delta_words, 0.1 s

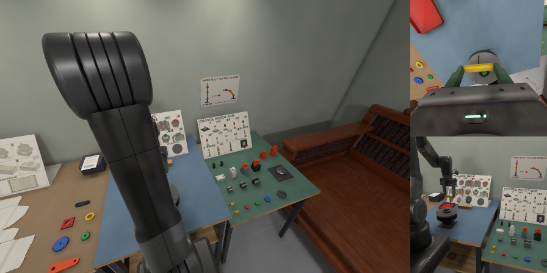R -212 533 482, 0 100 1, 100 0 9, 71. Base. Camera 740, 0 58 81, 100 0 0

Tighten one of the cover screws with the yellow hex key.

R right 0 tipaway 0 close 10 B500500500
